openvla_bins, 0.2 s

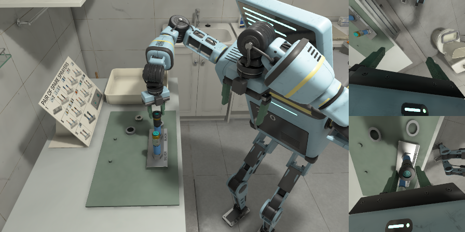R -79 -10 1164, 0 77 64, 91 -28 32, 46. L 190 -18 741, 0 77 64, 66 48 -58, 110. Base. Camera 912, 0 -77 -64

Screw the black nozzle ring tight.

128 128 128 128 63 74 107 128 128 128 128 128 128 255 128 128 128
